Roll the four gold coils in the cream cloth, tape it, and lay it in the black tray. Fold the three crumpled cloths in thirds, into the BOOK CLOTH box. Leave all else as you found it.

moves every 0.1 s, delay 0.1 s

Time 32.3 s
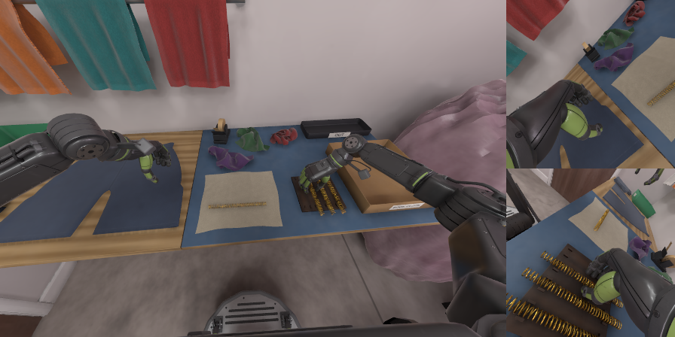C546 R565635349500600500401500488025t515527624i521567626m504567625r488567622l473568609e615575288 L435593336500600500488500401052t515487624i521420625m504420625r488419622l473417609e377559260 E497546

Ri500494500m500495500r500495500l500496500
Rt500500501
Ri500494500m500495500r500495500l500496500
Ri500494500m500495500r500495500l500496500
Rt500500499i500494500m500495500r500495500l500496500
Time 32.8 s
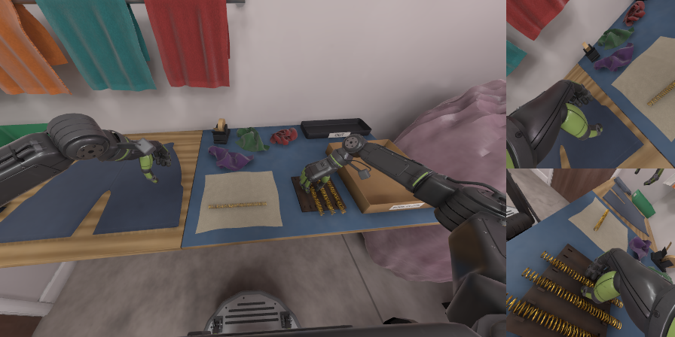C546 R565635349500600500401500488019t515527625i521561626m504562625r488562622l473564609e615575288 L435593336500600500488500401052t515487624i521420625m504420625r488419622l473417609e377559260 E497546

Rt500500499i500494500m500495500r500495500l500496500
Ri500493499m500495500r500495500l500496500
Ri500498499m500495500r500495500l500496500
Rm500495500r500495500l500496500
